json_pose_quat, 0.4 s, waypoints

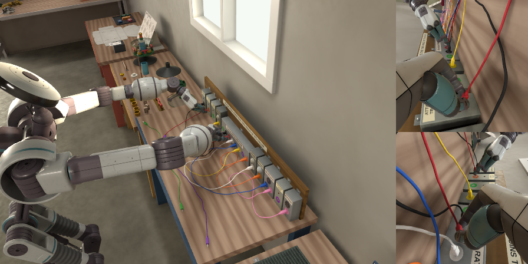R 944 128 52, 79 1 -62, 1 100 3, 0, tips 22 44 153, 24 73 155, 9 55 79. L 941 440 51, 75 -4 -66, 2 100 -3, 0, tips 22 -45 153, 24 -73 156, 9 -55 79. Base. Camera 375 -1187 1194, 24 76 -61, 93 -35 -7
{"right": {"position": [0.944, 0.128, 0.052], "rotation": [0.438, 0.011, 0.899, 0.011], "gripper": 0.000, "thumb": [0.022, 0.044, 0.153], "index": [0.024, 0.073, 0.155], "middle": [0.009, 0.055, 0.079]}, "left": {"position": [0.941, 0.440, 0.051], "rotation": [0.412, 0.002, 0.911, -0.020], "gripper": 0.000, "thumb": [0.022, -0.045, 0.153], "index": [0.024, -0.073, 0.156], "middle": [0.009, -0.055, 0.079]}, "base": [0.000, 0.000, 0.000]}

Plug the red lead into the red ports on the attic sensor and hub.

{"right": {"position": [0.949, 0.127, 0.052], "thumb": [0.024, 0.059, 0.148], "index": [0.027, 0.057, 0.150], "middle": [0.009, 0.055, 0.080]}, "left": {"position": [0.947, 0.440, 0.052], "thumb": [0.024, -0.061, 0.147], "index": [0.027, -0.057, 0.150], "middle": [0.009, -0.055, 0.080]}}
